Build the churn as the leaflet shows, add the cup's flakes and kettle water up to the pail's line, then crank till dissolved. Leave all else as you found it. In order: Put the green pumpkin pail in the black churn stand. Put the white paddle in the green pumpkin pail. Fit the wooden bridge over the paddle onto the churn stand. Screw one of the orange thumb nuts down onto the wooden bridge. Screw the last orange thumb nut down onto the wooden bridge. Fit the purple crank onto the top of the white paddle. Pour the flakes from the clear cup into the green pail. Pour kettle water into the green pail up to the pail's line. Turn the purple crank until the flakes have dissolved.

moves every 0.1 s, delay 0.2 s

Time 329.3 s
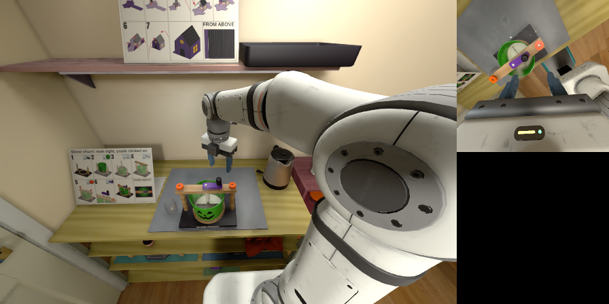C538 R495597350500600500588500452060e536518268

hold
hold
hold
hold
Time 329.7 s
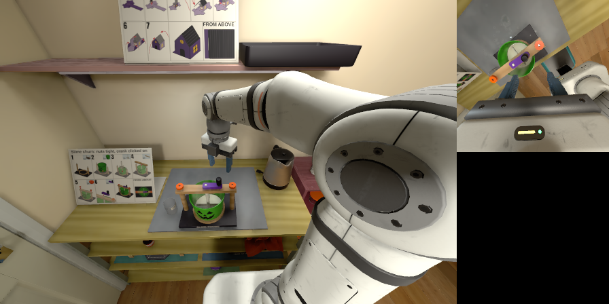C538 R495597350500600500588500452060e536518268

hold
hold
hold
hold
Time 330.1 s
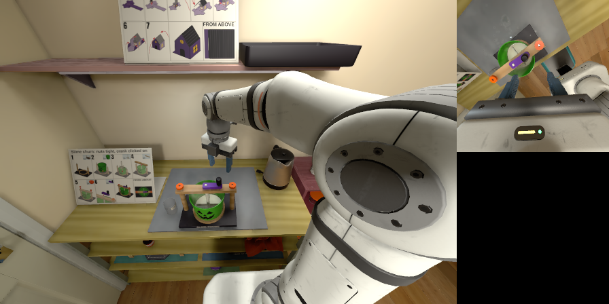C538 R495597350500600500588500452060e536518268

done
